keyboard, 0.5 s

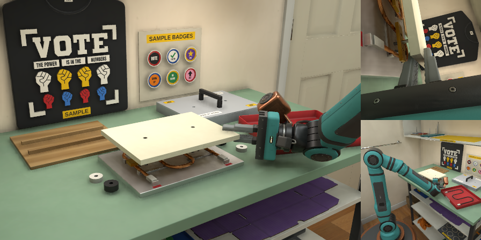R 122 357 913, -98 0 20, 0 -100 0, 12. Camera 432, 1 34 94, 100 -2 0

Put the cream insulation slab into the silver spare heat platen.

> f13 l5 x12
